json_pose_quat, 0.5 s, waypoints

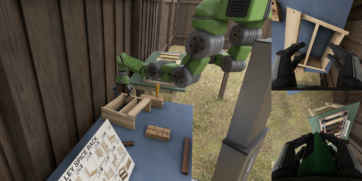R 555 -460 430, 32 -18 -93, 90 35 24, 17, tips 20 -16 144, 18 18 145, -18 18 145, -18 -18 145. L 629 198 202, 1 0 -100, 78 63 1, 63, tips 18 40 146, 18 -39 147, -18 -40 146, -18 40 146. Base. Camera -292 890 790, 68 -60 -43, -65 -76 3
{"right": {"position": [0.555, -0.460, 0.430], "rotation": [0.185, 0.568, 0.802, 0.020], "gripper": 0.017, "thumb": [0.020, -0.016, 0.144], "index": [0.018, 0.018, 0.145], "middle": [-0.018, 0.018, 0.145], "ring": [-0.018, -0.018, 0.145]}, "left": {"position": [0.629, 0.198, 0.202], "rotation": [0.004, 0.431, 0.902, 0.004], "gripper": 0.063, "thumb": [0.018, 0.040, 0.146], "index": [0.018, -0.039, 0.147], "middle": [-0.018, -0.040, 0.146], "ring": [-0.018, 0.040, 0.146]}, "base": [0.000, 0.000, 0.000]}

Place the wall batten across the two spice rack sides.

{"right": {"position": [0.552, -0.459, 0.433], "rotation": [0.187, 0.568, 0.801, 0.020], "gripper": 0.003, "thumb": [0.019, 0.013, 0.127], "index": [0.018, -0.024, 0.117], "middle": [-0.018, -0.023, 0.121], "ring": [-0.018, 0.022, 0.121]}, "left": {"position": [0.623, 0.193, 0.202], "rotation": [0.008, 0.427, 0.904, 0.022], "gripper": 0.054, "thumb": [0.018, 0.033, 0.146], "index": [0.018, -0.032, 0.147], "middle": [-0.018, -0.033, 0.146], "ring": [-0.018, 0.033, 0.146]}}
